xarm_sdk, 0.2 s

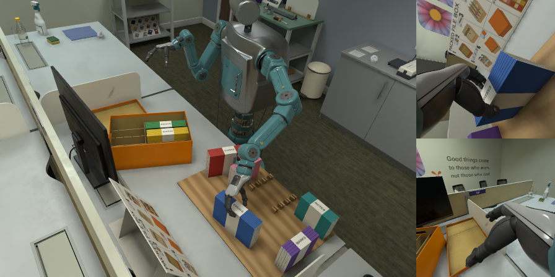R 495 -222 1062, 56 45 -70, 71 -69 12, 96, tips 15 -12 123, 21 106 124, 4 106 125. L 507 720 899, -12 44 -89, -96 -29 -2, 58, tips 15 -10 124, 21 -83 125, 4 -83 126. Base. Camera 995 1278 1862, -38 -66 -65, -89 45 7
right.set_servo_cartesian([495.1, -222.0, 1062.5, 170.0, -45.0, 53.2])
right.set_gripper_position(850)
right.move_thumb(15.0, -12.1, 123.1)
right.move_index(21.2, 105.7, 124.2)
right.move_middle(4.1, 106.4, 125.3)
left.set_servo_cartesian([506.6, 720.2, 899.2, -179.0, 27.1, -73.0])
left.set_gripper_position(511)
left.move_thumb(15.1, -10.1, 124.5)
left.move_index(21.4, -82.8, 125.4)
left.move_middle(4.0, -82.8, 125.7)
base.move(0.0, 0.0, 0.0)

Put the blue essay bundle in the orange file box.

right.move_thumb(15.0, -12.0, 123.1)
right.move_index(21.2, 105.6, 124.3)
right.move_middle(4.0, 106.3, 125.3)
left.set_servo_cartesian([506.9, 719.8, 895.8, -178.9, 27.1, -73.0])
left.set_gripper_position(437)
left.move_thumb(15.1, -14.6, 124.5)
left.move_index(21.4, -80.1, 125.4)
left.move_middle(4.0, -81.1, 125.7)
base.move(-0.1, 0.0, 0.0)
